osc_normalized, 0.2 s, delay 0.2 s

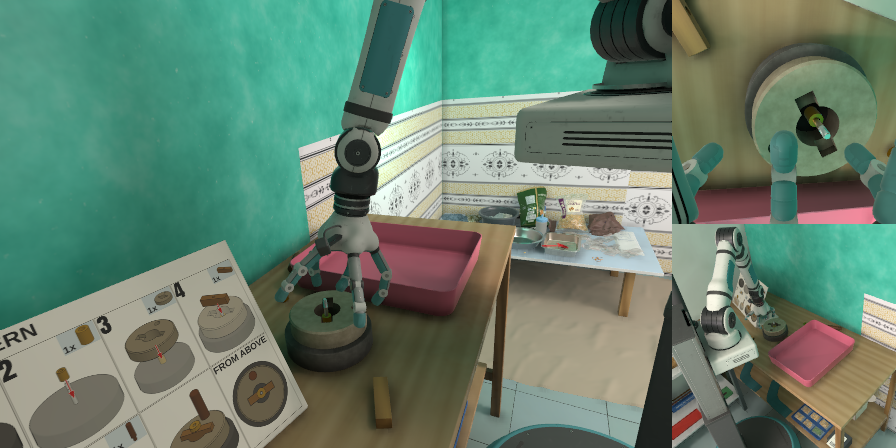R 374 400 139, 10 16 -98, 84 -55 0, 109, tips 0 -118 127, 110 -36 130, 36 50 147, 5 -7 125, -58 -19 147. Base. Camera -72 804 489, 69 -63 -34, -70 -71 -10

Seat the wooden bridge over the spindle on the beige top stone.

[-0.064, 0.010, -0.004, 0.080, -0.012, -0.167, -0.50, 0.000, 0.000, 0.000, 0.000, 0.000, 0.000, 0.000, 0.000, 0.000, 0.012, -0.014, -0.043, 0.000, 0.000, 0.000, 0.000, 0.000, 0.000]
